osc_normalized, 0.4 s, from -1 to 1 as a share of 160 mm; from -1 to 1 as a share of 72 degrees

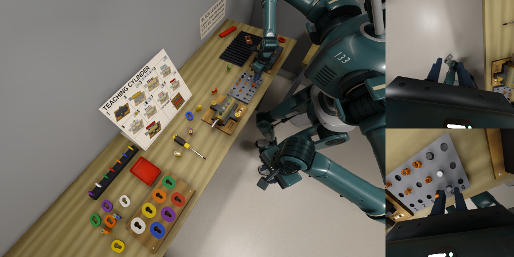R 292 -168 58, 0 0 -100, -71 -70 0, 21. L 351 421 215, 0 0 -100, 50 -86 0, 36. Base. Camera 556 572 823, 9 -46 -88, -100 -7 -7

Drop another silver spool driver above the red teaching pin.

[0.006, 0.005, -0.039, 0.000, 0.000, 0.000, 0.61, 0.000, 0.000, 0.000, 0.000, 0.000, 0.000, 0.34, 0.000, 0.000, 0.000]
